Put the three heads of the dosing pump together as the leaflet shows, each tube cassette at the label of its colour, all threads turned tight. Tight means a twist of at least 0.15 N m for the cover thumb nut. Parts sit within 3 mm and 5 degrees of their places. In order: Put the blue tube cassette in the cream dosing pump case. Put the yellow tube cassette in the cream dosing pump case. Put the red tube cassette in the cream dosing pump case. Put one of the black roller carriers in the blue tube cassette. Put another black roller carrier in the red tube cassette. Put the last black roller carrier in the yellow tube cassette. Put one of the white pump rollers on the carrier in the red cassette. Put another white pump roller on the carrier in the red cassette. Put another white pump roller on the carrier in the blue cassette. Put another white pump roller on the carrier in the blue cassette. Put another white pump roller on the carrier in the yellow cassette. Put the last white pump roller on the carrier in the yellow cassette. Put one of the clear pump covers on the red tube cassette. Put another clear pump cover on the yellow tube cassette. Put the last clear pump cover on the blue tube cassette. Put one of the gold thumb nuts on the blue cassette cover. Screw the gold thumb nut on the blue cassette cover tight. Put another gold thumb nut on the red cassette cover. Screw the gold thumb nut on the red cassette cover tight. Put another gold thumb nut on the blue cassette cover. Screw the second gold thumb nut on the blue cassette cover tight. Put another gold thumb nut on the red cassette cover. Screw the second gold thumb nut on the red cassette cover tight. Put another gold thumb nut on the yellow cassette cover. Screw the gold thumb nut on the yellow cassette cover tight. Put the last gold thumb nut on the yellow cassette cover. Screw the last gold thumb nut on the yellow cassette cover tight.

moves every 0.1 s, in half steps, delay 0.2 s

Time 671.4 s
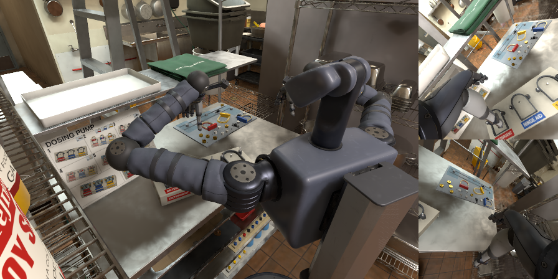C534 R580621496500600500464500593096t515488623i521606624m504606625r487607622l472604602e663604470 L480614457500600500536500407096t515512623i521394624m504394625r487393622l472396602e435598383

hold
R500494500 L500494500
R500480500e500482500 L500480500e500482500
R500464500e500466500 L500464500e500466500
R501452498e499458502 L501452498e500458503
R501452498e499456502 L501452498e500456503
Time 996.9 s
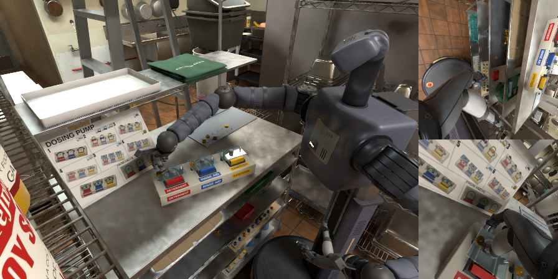C534 R438665441501600500447501585037t505517624i524569625m507569625r490541567l478539560e510601473 L580677371496505600551414506096t515512623i521394624m504394625r487393622l472396602e674651340

R544500473t503504499
R568498519t500501500e498470574
R560500552e500472589
R520500560m498492498
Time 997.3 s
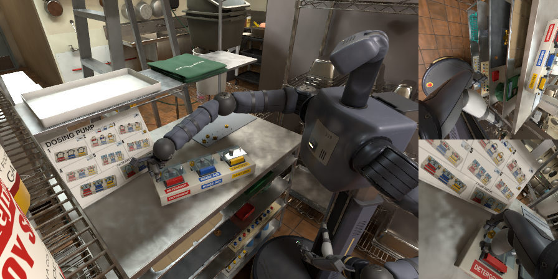C534 R444665438499600500447499585033t516525624i525573626m507572626r490541567l478539560e510599474 L579677371496505600551414506096t515512623i521394624m504394625r487393622l472396602e674652340

R473498540
R440502497m499500500
R432502462m500501500
R465500444
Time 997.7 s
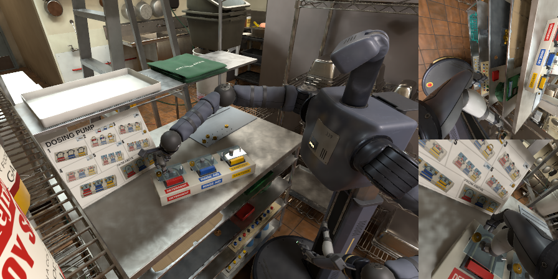C534 R440665444501600500447500585031t508523624i524569625m506568625r490541567l478539560e510600477 L580677371496505600551414506096t515512623i521394624m504394625r487393622l472396602e674651340

R509500445t512509500
R549500480t503503499e500482526
R571496527t500501500e497468579
R554500558m499495499e500478584
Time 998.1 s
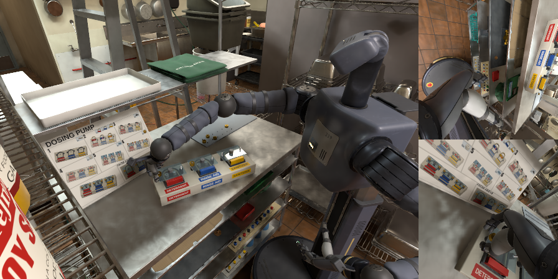C534 R440665433499600500447500585031t516525625i524569625m508574626r490541567l478539560e510601469 L579677371496505600551414506096t515512623i521394624m504394625r487393622l472396602e674651340

R513500563m499491498e503494559
R461498528500490500500m500498500
R425502473502474499500
R449502440502464499500
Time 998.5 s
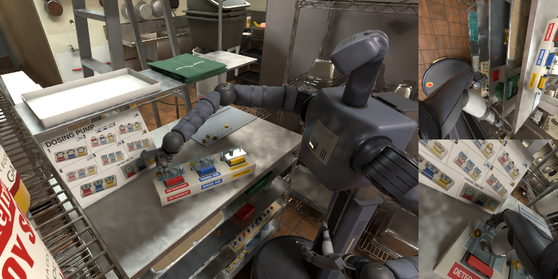C534 R443664444499600500445500583028t515525625i524569625m506568625r490541567l478539560e510598481 L580677372496505600551414506096t515512623i521394624m504394625r487393622l472396602e674651340

R500500432498462501500
R544500480500462500500t506504499
R565498545498460501500e511470618
R535498577500462500500e518472613
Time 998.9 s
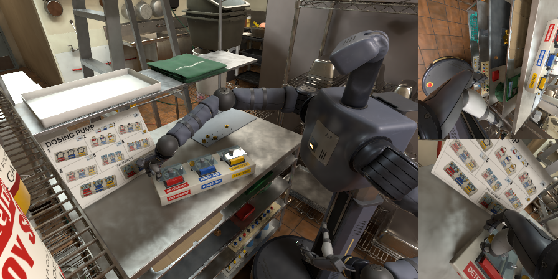C534 R442664434499600500421499561031t515525624i524569625m508574627r490541567l478539560e510599480 L579677370496505600551414506096t515512623i521394624m504394625r487393622l472396602e674651340

R485500563499462498500t500499500m498493498
R452500506499462498500m500499499
R450500437500462500500
R487502421500460500500
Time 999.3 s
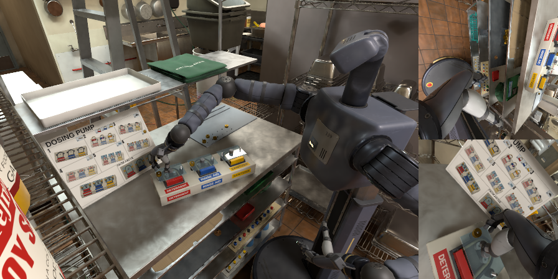C534 R439664443500600500407500536031t513523624i524569625m506568625r490541567l478539560e512596495 L580677372496505600551414507096t515512623i521394624m504394625r487393622l472396602e674651340

R539498445498460501500t508506500
R552498512499462503500e519482568
R532498574498462501500
R490500579499462498500m499498500
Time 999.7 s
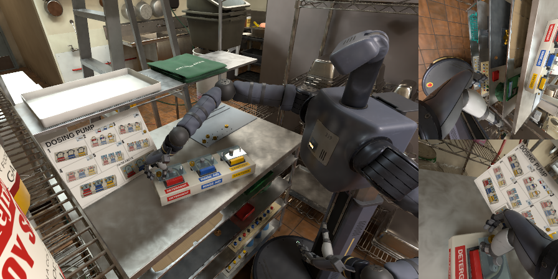C534 R444664436499600500400499506032t515525624i524569625m508575626r490541567l478539560e513596498 L579677371496505600551414506096t515512623i521394624m504394625r487393622l472396602e674651340

R451504542501464497500m499494499
R458504497500472500500t497497501
R501500464t499499500
R526490465
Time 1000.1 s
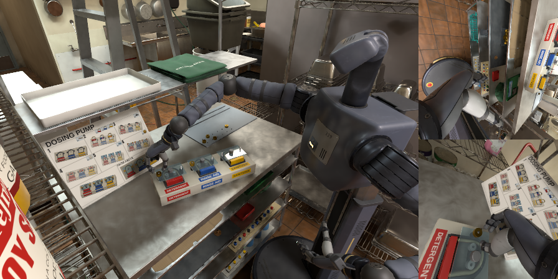C534 R438665444500600500401500484028t516525624i524569625m506569625r490541567l478539560e515597505 L579677372496505600551414507096t515512623i521394624m504394625r487393622l472396602e674651340

R517474485500500500500
R524474493492500498500e506486513
R550486481476500496500m500501500e516496537
R549496480475500494500e516504537
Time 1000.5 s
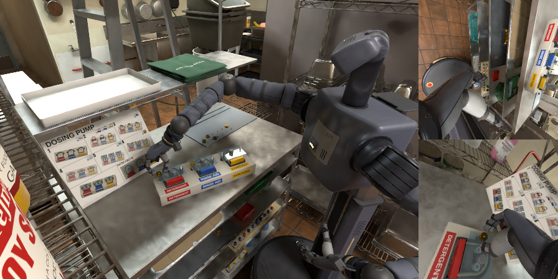C534 R444660438500600495401500483028t515525624i524569625m506568625r490541567l478539560e516595506 L579677371496505600551414506096t515512623i521394624m504394625r487393622l472396602e674651340

R524498490486500497500e510500520
R505498497e503498505
hold
hold
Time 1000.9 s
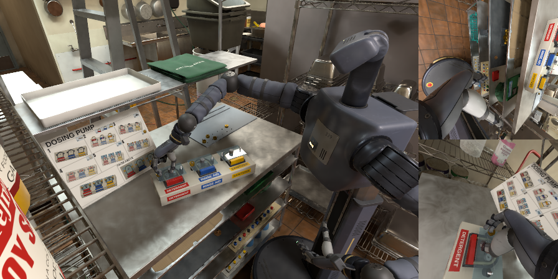C534 R450660435502599486401500483029t515525624i524569625m506569625r490541567l478539560e518595511 L579677371496505600551414506096t515512623i521394624m504394625r487393622l472396602e674651340

hold
Rm498510500r500497502
Rm498512502r500501507
Rm498513502r500502508
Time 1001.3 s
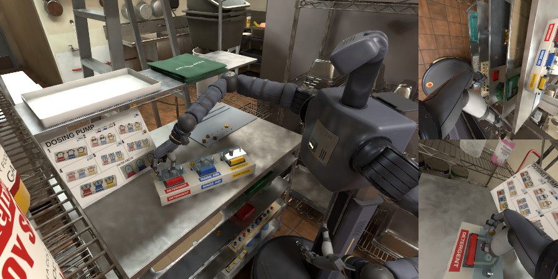C534 R449660435502599486401500483032t515525624i524569625m505575625r490539568l478539560e518595511 L579677371496505600551414506096t515512623i521394624m504394625r487393622l472396602e674651340

Rm499513500r500502508
Rm500511499r500502507
Rm500511499r500501506
Rm500507499r500500505
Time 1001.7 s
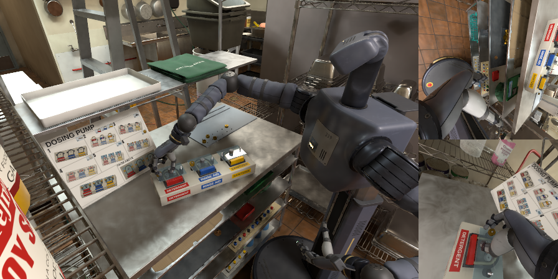C534 R449660435502599486401500483039t515525624i524569625m504590626r490542578l479539560e518595511 L579677371496505600551414506096t515512623i521394624m504394625r487393622l472396602e674651340

Rr500499504
Rr500499504
Rr500499504
Rr500499504
Rr500500504
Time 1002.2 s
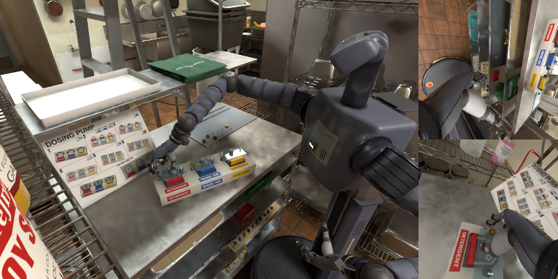C534 R449660435502599486401500483042t515525624i524569625m504596625r490540587l479539560e518595511 L579677371496505600551414506096t515512623i521394624m504394625r487393622l472396602e674652340

Rr500495501
Rr500500504
Rr500501505
Rr500503506
Rr500501505
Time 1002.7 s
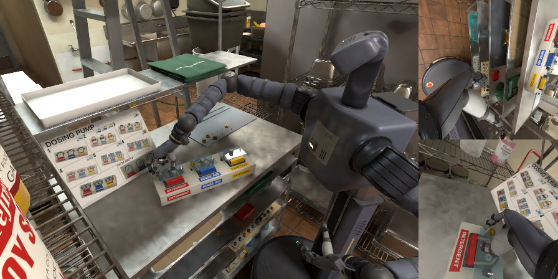C534 R449660435502599486401500483042t515525624i524569625m504596625r490540592l479539560e518595511 L579677371496505600551414506096t515512623i521394624m504394625r487393622l472396602e674652340

Rr500501505
Rr500501504
Rr499501504
Rr499501504
Rr500501504
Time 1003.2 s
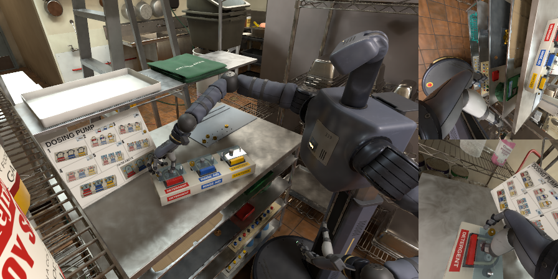C534 R449660435502599486401500483042t515525624i524569625m504596625r490541599l479539560e518595511 L579677371496505600551414506096t515512623i521394624m504394625r487393622l472396602e674652340

Rr500501504
Rr500501504
Rr500501504
R500502500r500502504
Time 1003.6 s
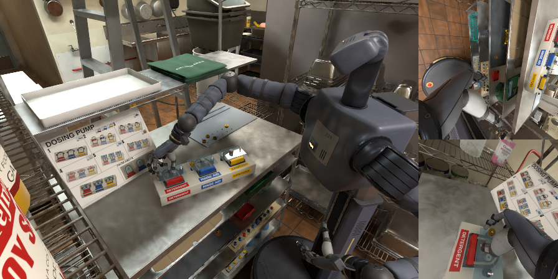C534 R449660435502599486401500483042t515525624i524569625m504596625r489543604l479539560e518595511 L579677371496505600551414506096t515512623i521394624m504394625r487393622l472396602e674652340

R500510500r500502504
R500520500r500502504
R500520500r500502504
R498514501r499502504
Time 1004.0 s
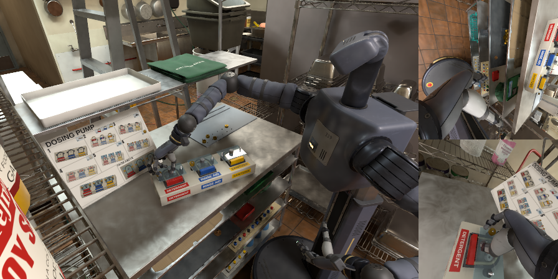C534 R449663435502599486401500483042t515525624i524569625m504596625r489545611l479539560e518597511 L579677371496505600551414506096t515512623i521394624m504394625r487393622l472396602e674652340

R498508501r499503504
Rr499503504
Rr500503504
Rr500503504
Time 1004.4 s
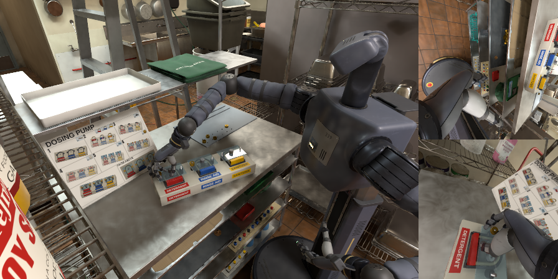C534 R449664435502599486401500483042t515525624i524569625m504596625r488549616l479539560e518598511 L579677371496505600551414506096t515512623i521394624m504394625r487393622l472396602e674652340

Rr500504503
Rr499504503
Rm500492500r499510503
Rm500487500r500509501
Rr501508500
Rm500491500r502508500
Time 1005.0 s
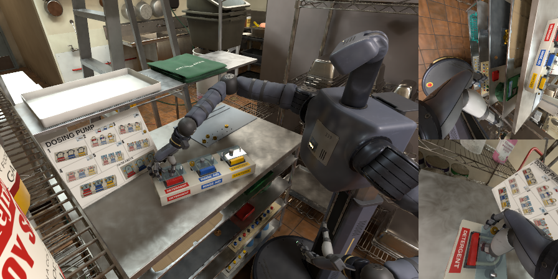C534 R449664435502599486401500483040t515525624i524569625m504592625r487556621l479539560e518598511 L579677371496505600551414506096t515512623i521394624m504394625r487393622l472396602e674651340

Rm499487499r502510501
Rr501513503
Rr499514504
Rr497514504
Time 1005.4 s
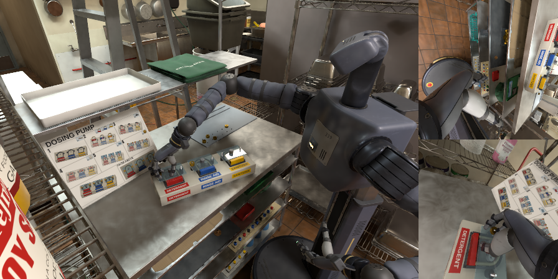C534 R449664435502599486401500483037t515525624i524569625m505586626r490559618l479539560e518598511 L579677371496505600551414506096t515512623i521394624m504394625r487393622l472396602e674651340

Rr495514504
Rr494514504
hold
Rr497514504
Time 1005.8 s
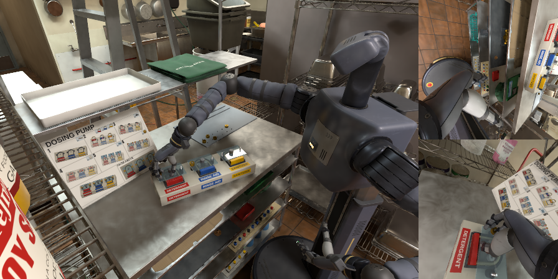C534 R450664434502599486402500483036t515525624i524569625m504583626r487561619l479539560e518598510 L580677371496505600551414506096t515512623i521394624m504394625r487393622l472396602e674651340

Rr500515503
R494504506500504500500r503515503
R494506501500518500500
R491504496500532500500r503515503
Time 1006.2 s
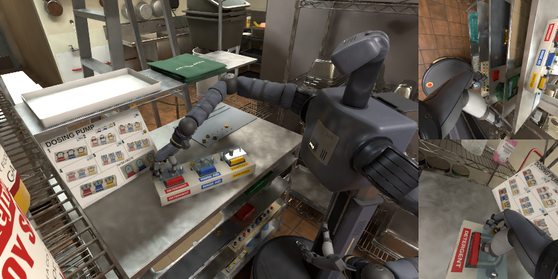C534 R450664435502599486401499484036t515525624i524569625m505583626r487561619l479539560e518598510 L580677371496505600551414506096t515512623i521394624m504394625r487393622l472396602e674652340

R490504492500538500500r504515503
R488504491500540500500
R486504492499540498500r502515503e485496460
R485504495499540498500r499514503
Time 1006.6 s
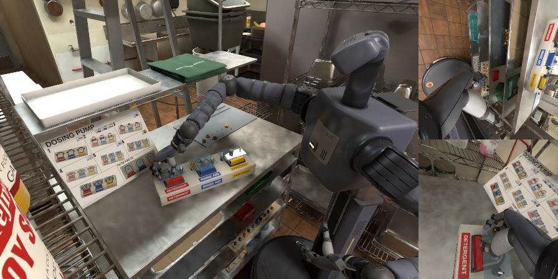C534 R448664432498599486401499513035t515525624i524569625m506581626r490562619l479539560e515598505 L580677371496505600551414506096t515512623i521394624m504394625r487393622l472396602e674652340

R486506497500540500500r496514503
R486506499500538500500r495514503
R488506503500524500500r494513503
R491508505500510500500r494513503
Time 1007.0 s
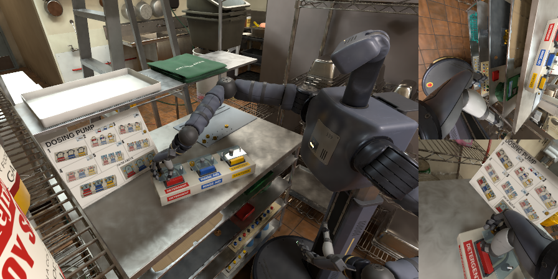C534 R447664430494599487407500537032t515525624i524569625m504577625r488564620l479539560e512598496 L580677371496505600551414506096t515512623i521394624m504394625r487393622l472396602e674651340

R494508509r496512503
Rr499512503
R495508510499504498500r502512503
R491508508499518498500r503511503
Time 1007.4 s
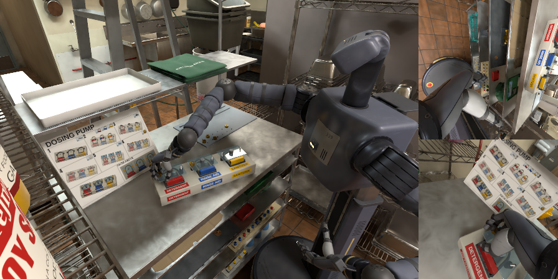C534 R446663430493599487409499541032t515525624i524569625m504576625r486564620l479539560e512598494 L580677371496505600551414506096t515512623i521394624m504394625r487393622l472396602e674651340

R486508504500532500500r504511503
R483510503500538500500m499500500r504510503
R483510503499540498500r503509503e492504453
R483510503499540498500r501509503
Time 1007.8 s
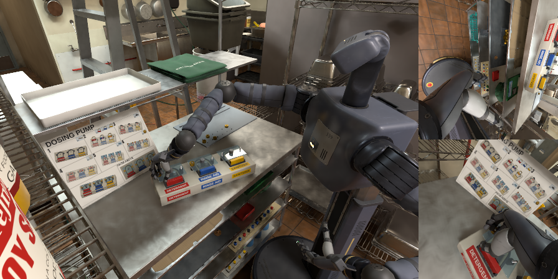C534 R445663430491599489418499558031t515525624i524569625m505574624r489565620l479539560e511599488 L580677371496505600551414506096t515512623i521394624m504394625r487393622l472396602e674651340

R483510506500538500500r498508503
R487510506500524500500r496508503
Rr495507503
Rr495507503
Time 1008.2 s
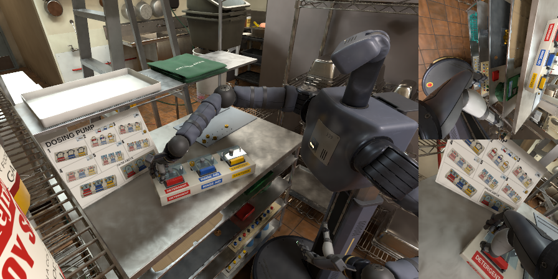C534 R442663429489599492435499576030t515525624i524569625m505572624r488565620l479539560e510600479 L580677371496505600551414506096t515512623i521394624m504394625r487393622l472396602e674651340

hold
Rm500503499r499495501
Rm500513501r500493501
Rm501515503
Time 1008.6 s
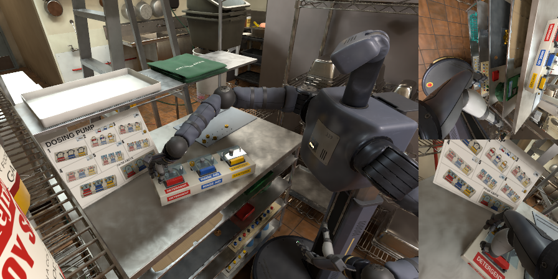C534 R442663429489599492435499576030t515525624i524569625m504573624r486563621l479539560e510599478 L579677371496505600551414506096t515512623i521394624m504394625r487393622l472396602e674651340

R500508507m500515503
Rm499515503
Rm498515502
Rm497515502
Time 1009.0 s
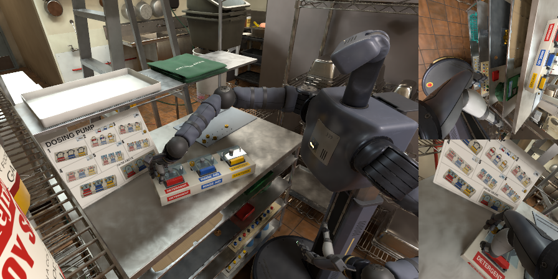C534 R442663428489599491435499576032t515525624i524569625m505576623r486557622l479539560e510600479 L580677371496505600551414506096t515512623i521394624m504394625r487393622l472396602e674651340

Rm496515502
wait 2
Rm497515502
Rm499515502
Rm500515502
R499508514499500498500m501515502
R501508513499486498500m501515502
R502508515499470498500
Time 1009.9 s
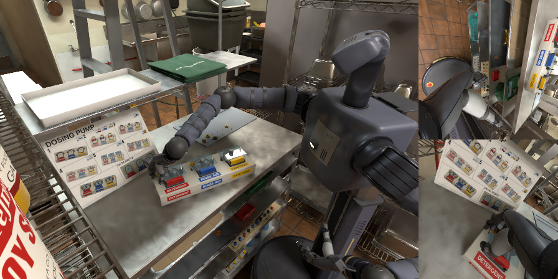C534 R442663428489599491434499575033t515525624i524569625m505577623r486557622l479539560e510600479 L580677371496505600551414506096t515512623i521394624m504394625r487393622l472396602e674651340

R505508516500464500500m498515501
R511500507498462501500m498513499
R512500504500460500500m499507499r499502501e509492549
R511500503499460498500m500502499e510492548
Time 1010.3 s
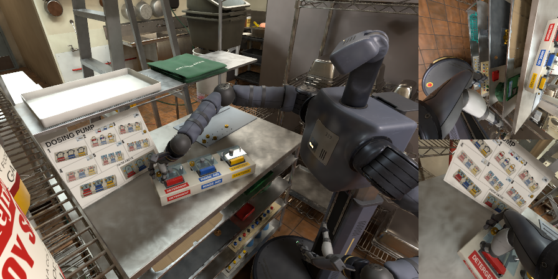C534 R444664431491599489418499557042t515525624i524569625m504595625r486555621l479539560e511599489 L579677371496505600551414506096t515512623i521394624m504394625r487393622l472396602e674651340

R509500504499460498500m501497500r500498500e511494545
R509500506500460500500r500497500e512494542
R510500508500462500500r500497500
R511500510498462501500r500498500
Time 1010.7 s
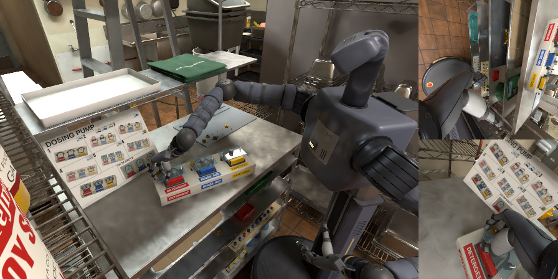C534 R446664432496599487404500529042t515525624i524569625m505596624r486554621l479539560e513597498 L579677371496505600551414506096t515512623i521394624m504394625r487393622l472396602e674651340

R509500511498462501500m499500500
R506500510500462500500
R506500510499460498500m499500501
R506500510499464498500e511496526
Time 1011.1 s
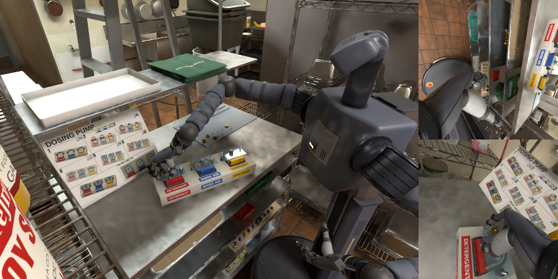C534 R448664433499599486400499504042t515525624i524569625m504596625r486552621l479539560e516598507 L579677371496505600551414506096t515512623i521394624m504394625r487393622l472396602e674651340

R504500507500478500500
R501498502
hold
hold
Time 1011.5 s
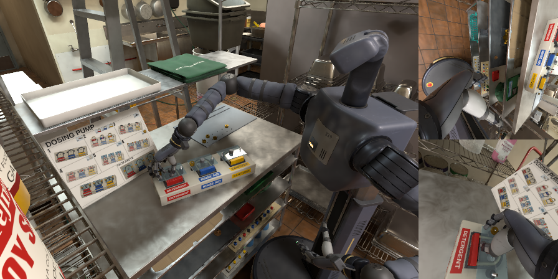C534 R449664435502599487401500483042t515525624i524569625m504596625r486552621l479539560e518597510 L579677371496505600551414506096t515512623i521394624m504394625r487393622l472396602e674651340

Rm500493500r501507501
Rm500487500r501507500
Rr502507499
Rm500492500r502507499
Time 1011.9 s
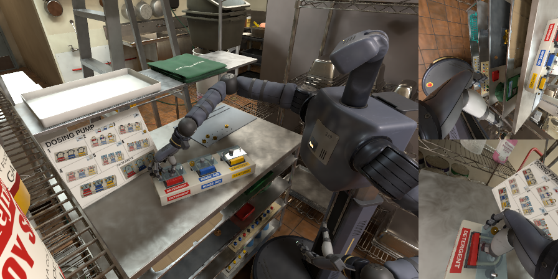C534 R449664435502599487401500483039t515525624i524569625m504589626r487556621l479539560e518597510 L579677371496505600551414506096t515512623i521394624m504394625r487393622l472396602e674651340

Rm500489499r503507499
Rm500488498r503508500
Rr502511502
Rr499514504
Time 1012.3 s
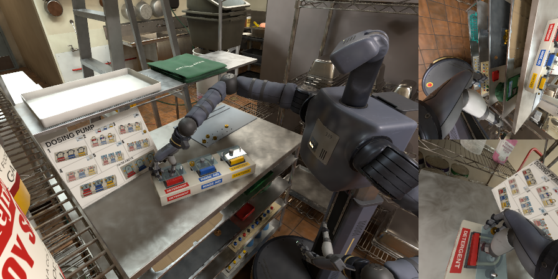C534 R449664435502599487401500483036t515525624i524569625m505584626r490559618l479539560e518597510 L579677371496505600551414506096t515512623i521394624m504394625r487393622l472396602e674651340

Rr496514504
Rr495514504
Rr495514504
Rr494514503
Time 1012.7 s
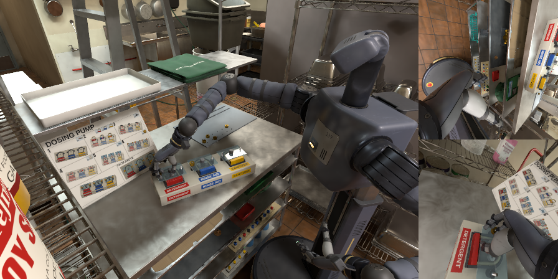C534 R450664434502599486401500483034t515525624i524569625m505581625r488562619l479539560e518597510 L580677371496505600551414506096t515512623i521394624m504394625r487393622l472396602e674651340

R493504507500504500500r495514503
R489506502500518500500r497514503
R487506498500532500500r501514503
R485506495500538500500r503514503
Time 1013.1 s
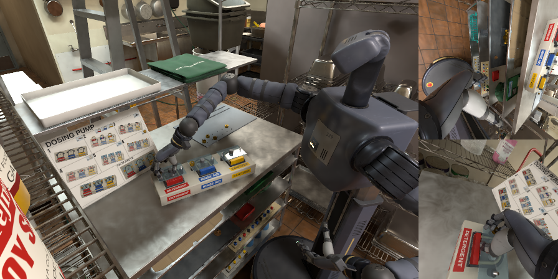C534 R450664433501599486400499491032t515525624i524569625m505575624r485564619l479539560e517597509 L580677371496505600551414506096t515512623i521394624m504394625r487393622l472396602e674651340

R483506496500540500500r503513503
R482504494499540498500r503512503
R481504495499540498500r504511503e486494457
R480506494500540500500e486496455
